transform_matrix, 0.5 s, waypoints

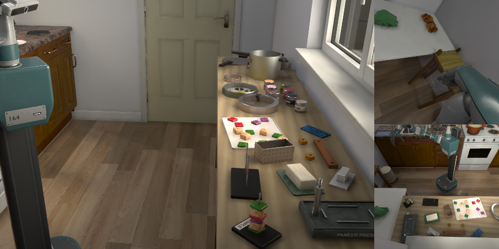R 651 -180 1228, 0 0 -100, 100 0 0, 96, tips 15 -12 123, 21 106 124, 4 106 125, -13 107 122, -28 104 102. Base. Camera 1491 -226 1500, -77 51 -38, 54 84 1
matrix: 0.000 1.000 -0.002 0.651 1.000 0.000 0.004 -0.180 0.004 -0.002 -1.000 1.228; gripper: 0.096; thumb: 0.015 -0.012 0.123; index: 0.021 0.106 0.124; middle: 0.004 0.106 0.125; ring: -0.013 0.107 0.122; little: -0.028 0.104 0.102
base: 0.000 0.000 0.000

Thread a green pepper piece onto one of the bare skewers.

matrix: 0.002 1.000 -0.003 0.652 1.000 -0.002 0.002 -0.179 0.002 -0.003 -1.000 1.229
base: -0.001 0.089 0.055
